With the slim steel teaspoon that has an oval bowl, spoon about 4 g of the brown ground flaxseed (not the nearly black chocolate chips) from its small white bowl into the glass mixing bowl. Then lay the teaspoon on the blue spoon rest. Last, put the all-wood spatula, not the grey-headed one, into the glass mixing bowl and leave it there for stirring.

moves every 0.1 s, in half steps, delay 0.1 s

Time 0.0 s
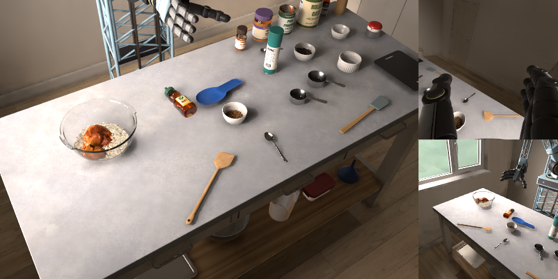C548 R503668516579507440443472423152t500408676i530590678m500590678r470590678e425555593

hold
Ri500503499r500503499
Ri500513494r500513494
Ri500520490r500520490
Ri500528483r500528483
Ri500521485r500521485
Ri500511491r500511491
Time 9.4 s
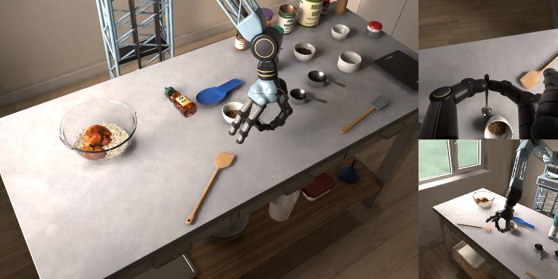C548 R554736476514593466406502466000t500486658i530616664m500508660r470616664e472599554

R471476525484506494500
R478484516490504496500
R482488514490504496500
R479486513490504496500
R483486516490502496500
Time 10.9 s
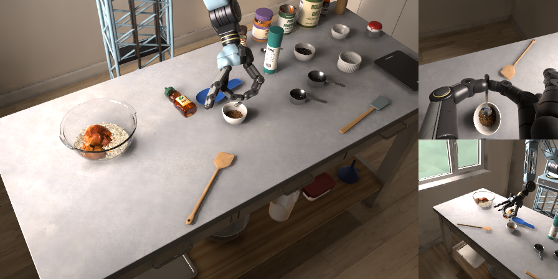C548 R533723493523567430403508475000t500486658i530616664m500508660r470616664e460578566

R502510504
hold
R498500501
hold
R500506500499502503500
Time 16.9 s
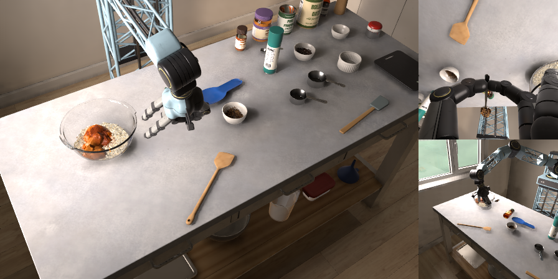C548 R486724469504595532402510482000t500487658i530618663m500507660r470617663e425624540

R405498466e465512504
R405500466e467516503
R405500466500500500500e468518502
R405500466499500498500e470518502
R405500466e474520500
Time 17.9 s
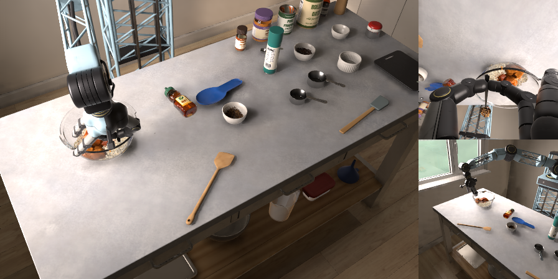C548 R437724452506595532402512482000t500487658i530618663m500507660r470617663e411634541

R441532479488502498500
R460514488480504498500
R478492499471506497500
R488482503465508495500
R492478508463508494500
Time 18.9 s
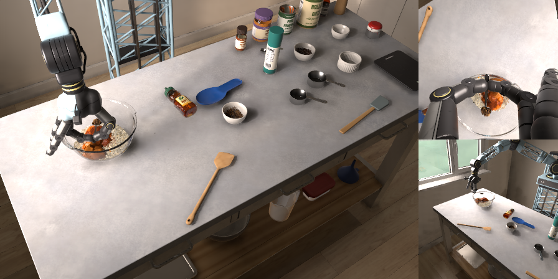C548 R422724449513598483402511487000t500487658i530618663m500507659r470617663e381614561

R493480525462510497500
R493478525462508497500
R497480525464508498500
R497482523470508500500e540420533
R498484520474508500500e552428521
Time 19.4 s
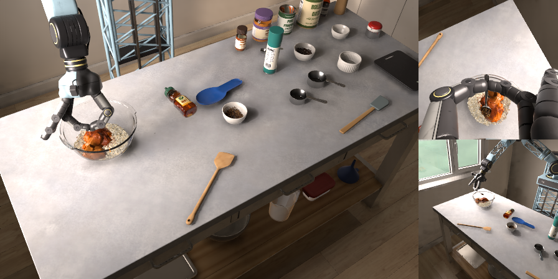C548 R420718454512587451401509491000t500487658i530618663m500506659r470617663e378594576

R495490515480506500500e543450514
R496494510487504501500e529470507
R499496509491502499500e518482506
R504498509493502499500e510486504
R504504516496502500500e482504508
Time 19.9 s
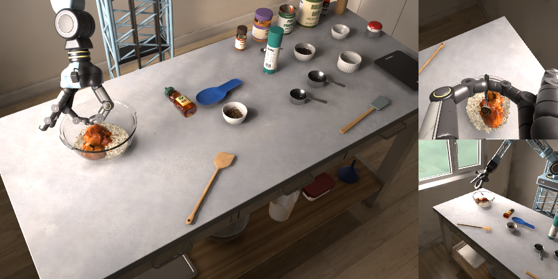C548 R419716457510579439401508494000t500487658i530618663m500506659r470617663e387582579

R501504513494502500500e453522513
R496500510491502499500
R495490504489502500500
R498488510485504500500e417550529
R498490516478506500500e400570536
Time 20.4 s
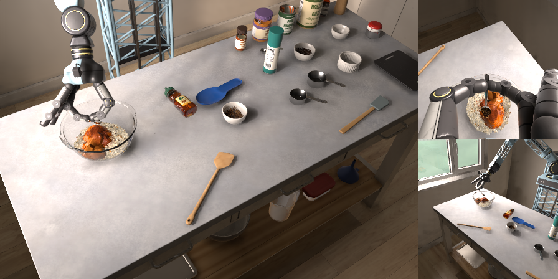C548 R419715460508574434400507495000t500487658i530618663m500506659r470617663e377587583

R494492522471506499500e394582538
R496490526467508499500e393594541
R500490530465508500500e397608539
R500494526471506499500e421598529
R498496516480504498500
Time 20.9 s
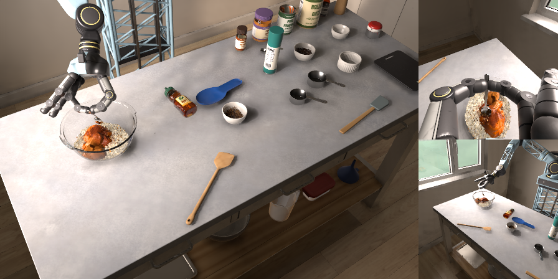C548 R418713466503556417400506500000t500487658i530618663m500506659r470617663e353606592

R501500508488502498500
R502502504496502500500
hold
hold
hold
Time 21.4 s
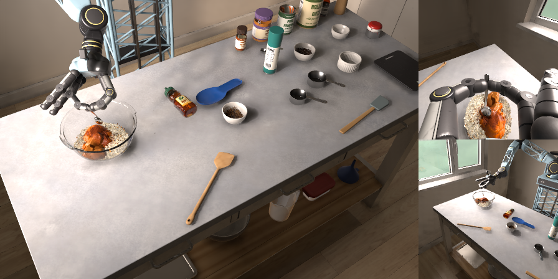C548 R418712467502551414400506501000t500487658i530618663m500506659r470617663e346615594

hold
hold
hold
R500490500
R500478500
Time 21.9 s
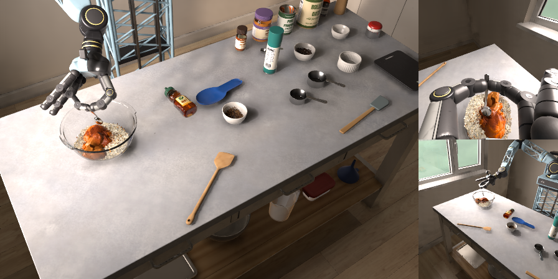C548 R418712467502551414400506501000t500487658i530618663m500506659r470617663e346615594

R503460501
R510450502
R531458506502498499500
R557476511504498500500
R581498516504498500500e536486463
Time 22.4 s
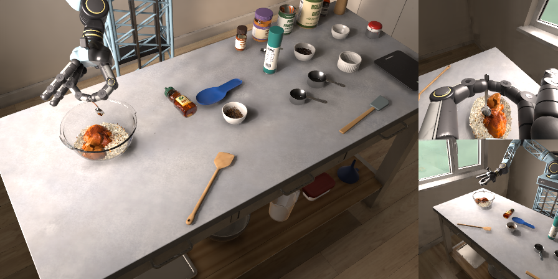C548 R422703468503551414400507500000t500487658i530618663m500506659r470617663e350606596

R595510520504496500500e537500454
R601516524506496500500e541502448
R603516524506496500500e548502443
R605516523506496500500e549504442
R605518523506496500500
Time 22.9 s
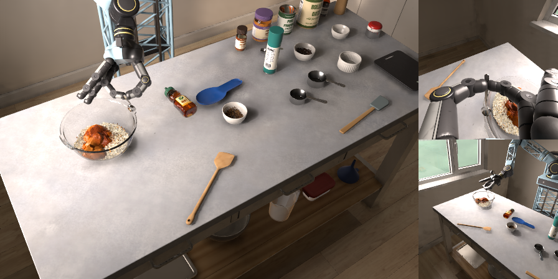C548 R447706473505555417400507498000t500487658i530618663m500506659r470617663e360605584

R603516524506496500500
R603516524506496500500
R603516524506496500500e560514442
R603518524504496500500e560520442
R603518522506496500500e565518444
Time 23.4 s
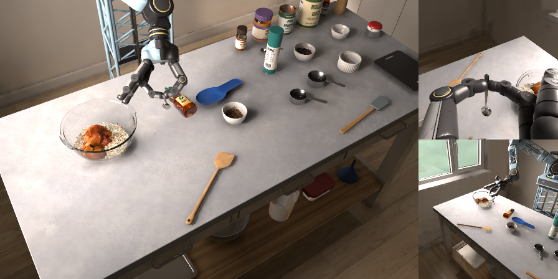C548 R474710480509559420400507495000t500487658i530618663m500506659r470617663e375606569

R604516521506494500500e571514448
R605514523506496500500e574516449
R604518526506496500500
R603516524504496500500
R603516524504496500500e579522456
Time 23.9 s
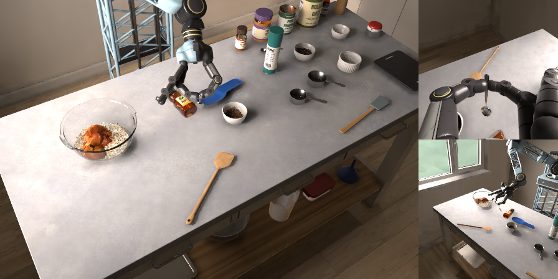C548 R501715485512563423401508492000t500487658i530618663m500506659r470617663e393611555

R603516524506496500500
R601518523506496498500
R592520522504496498500t500503498m500496498
R581524522502496499500e566532470
R548530517498496501500
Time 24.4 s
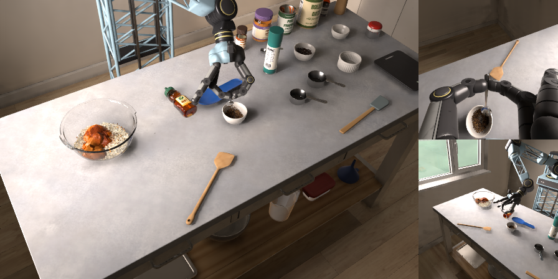C548 R526720491514566426401509489000t500487658i530618663m500507660r470617663e414616545

R519530509496498500500
R500520504
hold
hold
hold
R500506500
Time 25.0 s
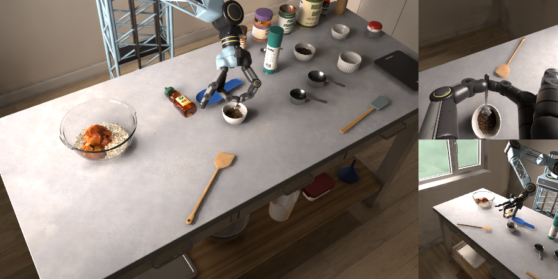C548 R531725493515565425401509487000t500487658i530618663m500507660r470617663e420622542

R500516500498502501500
R501530502496502502500
R501540502494504502500
R498544501
R500540500501502502500e513532490
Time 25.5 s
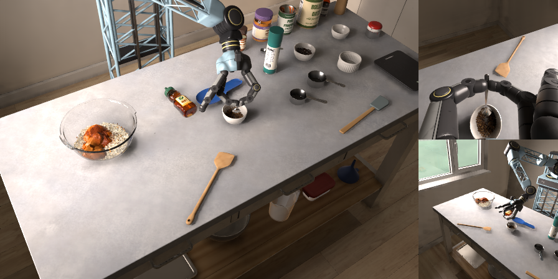C548 R531730493513563424401507489000t500487658i530618663m500507660r470617663e423626540

R499534498504502500500e501526493
R499528498509502501500e500520496
R500524496516500502500
R500522496522500501500
R500520496527500502500
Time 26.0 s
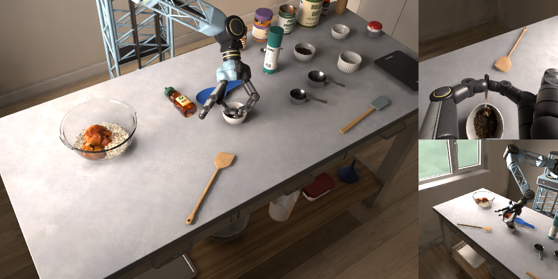C548 R530739492511568427401507491000t500487658i530618663m500507660r470617663e424632538

R498520496529500501500
R499520498530500500500
R498522501530500500500
R501520502531500502500
R502520504529498503500e495512498
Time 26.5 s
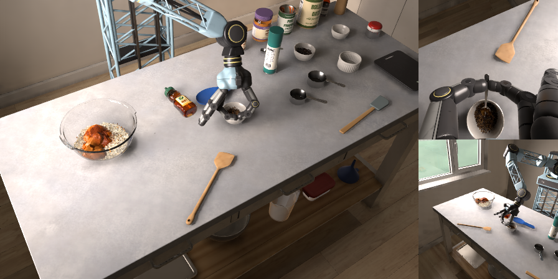C548 R530745492511583446401508493000t500487658i530618663m500507660r470617663e423631539

R501518502529498501500
R498518501530500500500
R499514498530500500500
R501510497529500503500
R500510496529500503500
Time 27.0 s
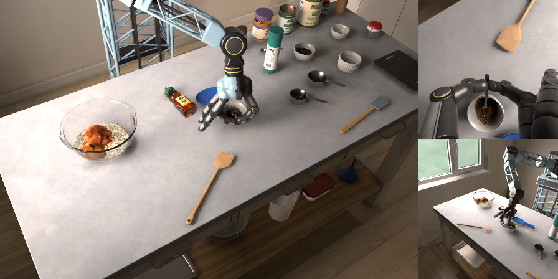C548 R530750493510595470401509495000t500487658i530618663m500507660r470617663e422635538

R500510496530500500500
R500510494530500500500
R499508492530500500500
R500508489529500503500
R500508485529500503500
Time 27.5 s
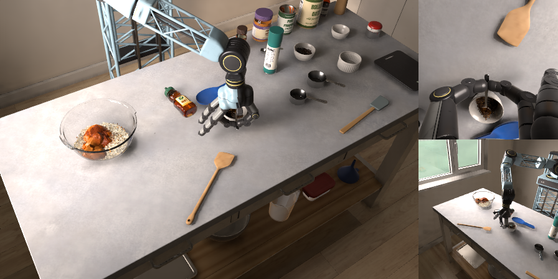C548 R530753492509599496400509497000t500487658i530618663m500507660r470617663e424644536

R501506482529500501500
R501506482529500501500
R501502482524500501500
R502498484520500500500
R500496489513500501500
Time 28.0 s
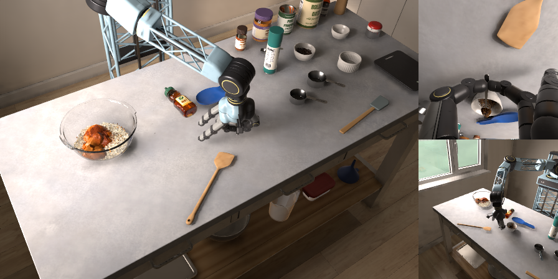C548 R531754489508598520400509500000t500487658i530618663m500507660r470617663e431655534

R501494491507500501500
hold
hold
R498500501500500500500
hold
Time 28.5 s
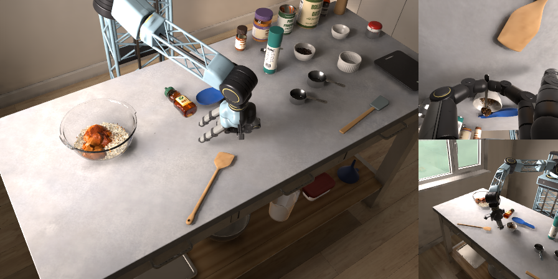C548 R531753487508596527400508500000t500487658i530618663m500507660r470617663e435657534

R500500500
hold
R500498500
R500492500
R500482500503500501500
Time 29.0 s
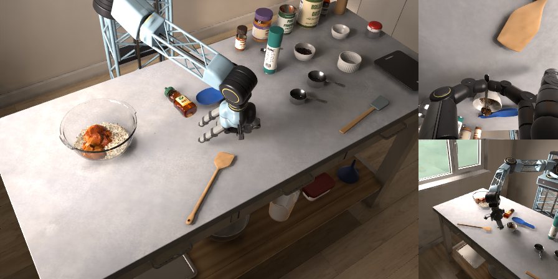C548 R531753487508596527400508500000t500487658i530618663m500507660r470617663e435657534

R498466501503500503500
R496450500505498502500
R485430495
R474418489503500501500
R461412486
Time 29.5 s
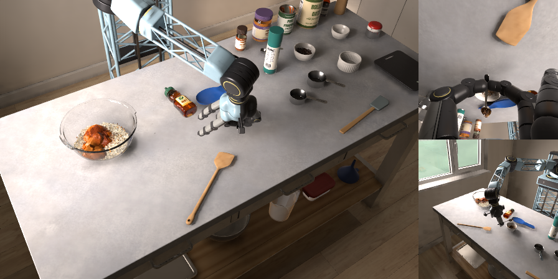C548 R530743487506595529400507500000t500487658i530618663m500507660r470617663e435652534

R454416485
R441434479
R428454474502500499500e452484509
R415476469
R405490466
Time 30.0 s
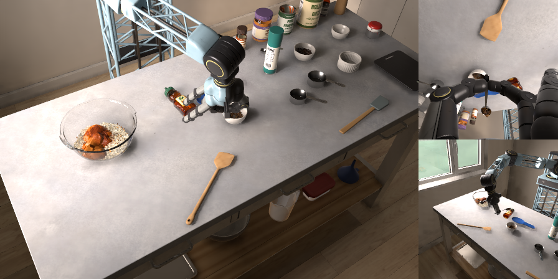C548 R516724482507595529400507500000t500487658i530618663m500507660r470617663e425642536

R401498466499500498500
R400498464
R398500465
R400500464
R400500464500500500500
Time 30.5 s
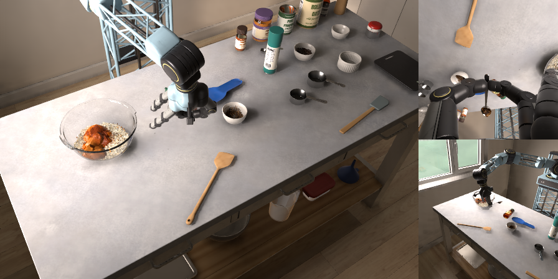C548 R491723473508595529400509500000t500487658i530618663m500507660r470617663e411642539

R400498464
R400500464499500498500
R400500464
R400498464
R400498464500500500500
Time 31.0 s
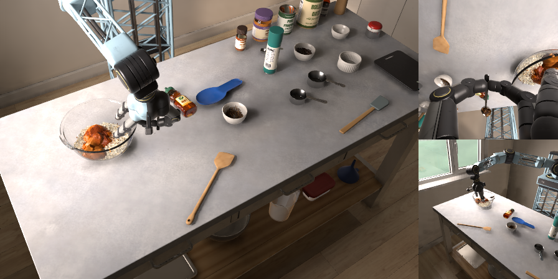C548 R465723463510595529401510500000t500487658i530618663m500507660r470617663e401643543

R401500466
R400500464500500500500
R398502465
R403508465498500501500
R411524468498500501500
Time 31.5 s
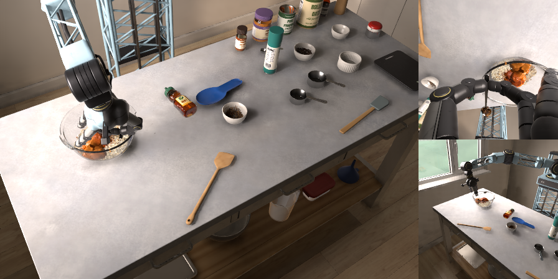C548 R438723454511595529401511500000t500487658i530618663m500507660r470617663e397646544

R421536473496500500500
R444530480487502499500
R467512490477502501500
R485490500468504501500
R496480506463504500500e395460564
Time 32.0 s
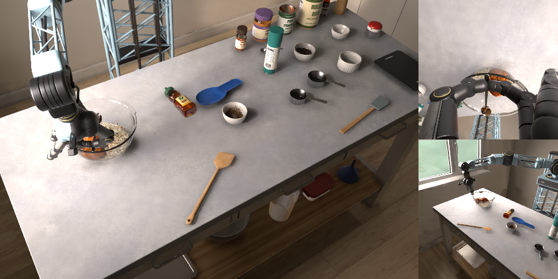C548 R421729448512597521401512500000t500487658i530618663m500507660r470617663e391649546

R498478510461504499500
R497478514461504499500
R498478516461504499500
R499480518461504499500
R500480520462504498500
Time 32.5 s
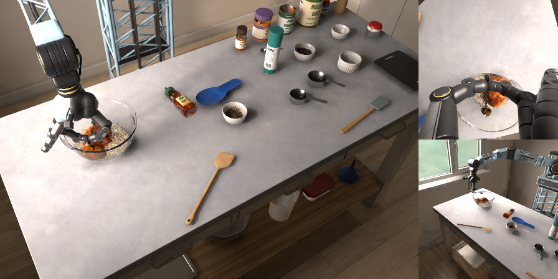C548 R419724449511599488401511499000t500487658i530618663m500507660r470617663e367639562

R499480522462504498500
R499480524462504498500
R500480526461504499500
R500480526461504501500t500503499
R501482528463504500500
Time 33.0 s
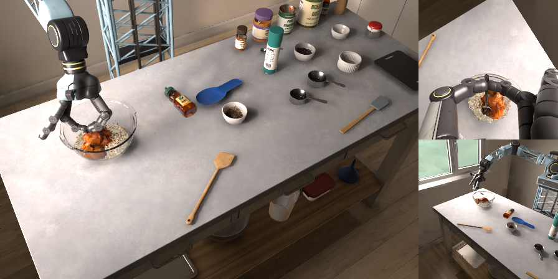C548 R418719454509589456400510500000t500487657i530618663m500507660r470617663e352630579

R501484528463504500500e469478550
R502488530466504501500e469498544
R502488532466504501500e461528542
R500492530466504501500
R499492529466504501500e455572538
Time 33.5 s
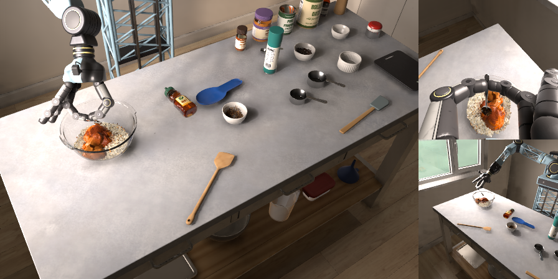C548 R418715460505571430400508500000t500487658i530618663m500507660r470617663e344627591

R502492530466504501500e457580538
R503494527470504502500e464580533
R500498520478504500500e475568523
R499500509487502501500e488544512
R499502503494502500500e495522504
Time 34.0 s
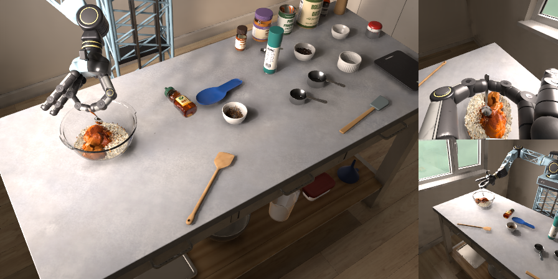C548 R419713467502551414400507501000t500487658i530618663m500507660r470617663e334644600

R500500500
hold
hold
hold
hold
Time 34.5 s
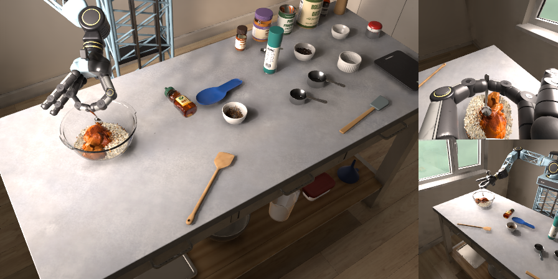C548 R418713467501549413400506502000t500487658i530618663m500507660r470617663e334647600

hold
R500490500
R500478500
R503460501
R512450502
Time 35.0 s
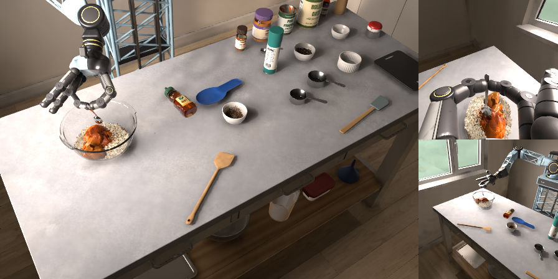C548 R418710467501549413400507502000t500487658i530618663m500507660r470617663e334645601

R534458508503498501500e514460487
R560478514504496500500
R583498517504494500500
R597512520504492500500e535502444
R605516523505492502500e539506438
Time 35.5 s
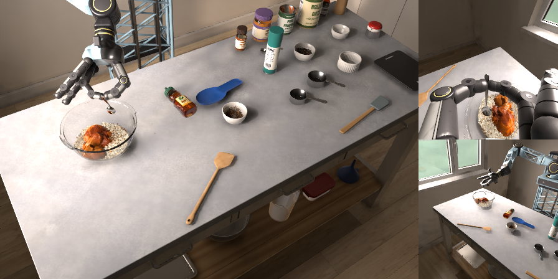C548 R432704470504551414400506499000t500487658i530618663m500507660r470617663e338636596

R605516523507492501500e544504436
R608516524507492501500e548502434
R606518525506492500500e551504435
R605518523506492500500e555504435
R604516521506492500500e560504436
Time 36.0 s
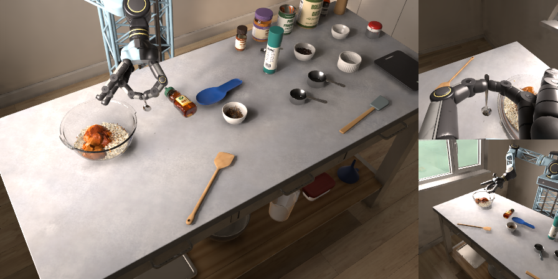C548 R459708476510555417400506492000t500487658i530618663m500507660r470617663e350638579

R605516523507492501500e563508434
R605516523507492501500e566510435
R605516523506492500500e569510438
R606518525506492500500e575510440
R606516525507492501500e575514442
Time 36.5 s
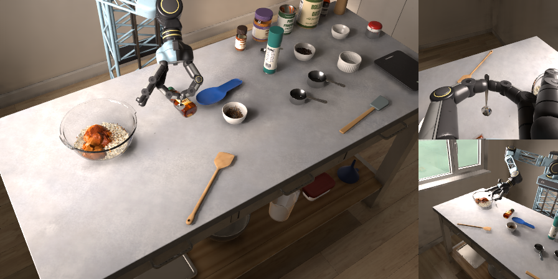C548 R487713482515560421401506486000t500487658i530618663m500507660r470617663e366640563

R606516525507492501500
R605516523506492500500
R605518523504492500500e586516451
R605516523504492500500e587518455
R604518526506492500500e587516459
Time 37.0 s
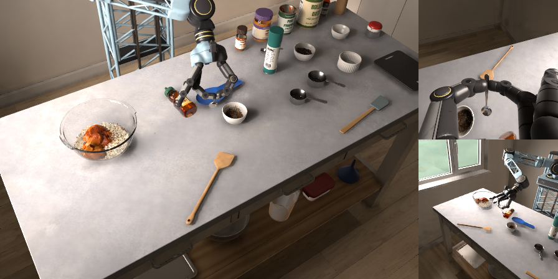C548 R514718488520564426402506479000t500487658i530618663m500507660r470617663e387643548

R594520523504492500500e583516465
R581524522503494501500e568520471
R550530516499496498500e547528482
R520530511497498497500e518528492
R500520504
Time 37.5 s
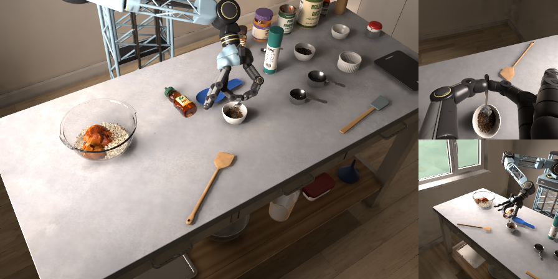C548 R534724493523566428403507475000t500487658i530618663m500507660r470617663e406648540

R498508501497498499500
R500500500
R501498502500500500500
hold
R500500500
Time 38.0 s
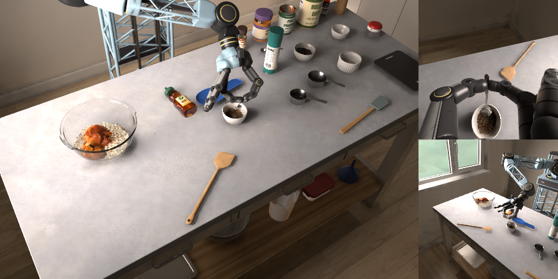C548 R534726494524564427404507474000t500487658i530618663m500507660r470617663e406651540

hold
R500506500
R501514502497500499500
R501528502
R501538502496502500500
R501542502e505536496
